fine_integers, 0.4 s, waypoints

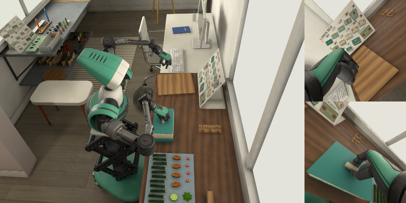R 367 -18 974, 1 -1 -100, 100 1 1, 11, tips 15 35 125, 24 61 125, 6 61 125, -10 43 55, -22 42 51. L 367 450 1057, 1 0 -100, -99 17 -1, 0, tips 21 -44 81, 17 -46 124, 6 -43 74, -10 -40 66, -22 -38 60. Base. Camera 486 -1142 2214, -12 72 -69, 99 9 -7
36750,-1788,97365,21994,22231,90,1131,1470,3464,12464,2375,6098,12541,598,6091,12539,-993,4271,5546,-2195,4220,5082,36667,44989,105665,-20185,24005,-116,0,2149,-4401,8063,1741,-4649,12408,609,-4332,7426,-1019,-4010,6647,-2228,-3849,6021,0,0,0

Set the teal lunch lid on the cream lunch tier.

36738,-1791,97466,21882,22316,236,1611,1443,3177,12493,2370,6411,12570,607,6275,12574,-1010,4255,5559,-2142,4176,5123,36600,45000,105678,-20049,24133,-171,0,2141,-4420,8068,1690,-4745,12493,605,-4305,7430,-1006,-4013,6675,-2270,-3859,6041,13,59,1
